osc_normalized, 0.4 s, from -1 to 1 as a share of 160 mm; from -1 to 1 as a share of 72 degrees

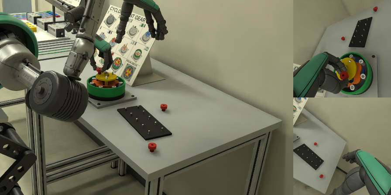R 343 -415 1213, 0 0 -100, 100 0 0, 96, tips 15 -12 123, 21 106 124, 4 106 125, -13 107 122, -28 104 102. L 475 7 964, 0 0 -100, -61 79 0, 18, tips 16 -30 124, 24 -63 125, 5 -63 125, -10 -42 57, -22 -41 51. Base. Camera -217 -1182 1469, 56 71 -41, 80 -59 7

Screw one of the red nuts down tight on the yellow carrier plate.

[0.000, 0.000, 0.000, 0.000, 0.000, 0.000, -1.00, 0.000, 0.000, 0.000, 0.000, 0.000, 0.000, 0.000, 0.000, 0.000, 0.000, 0.000, 0.000, 0.000, 0.000, 0.000, 0.002, 0.002, 0.000, 0.007, 0.001, -0.453, 0.93, 0.000, 0.000, 0.000, 0.000, 0.000, 0.000, 0.000, 0.000, 0.000, 0.000, 0.000, 0.000, 0.000, 0.000, 0.000, 0.000, 0.000, 0.000]
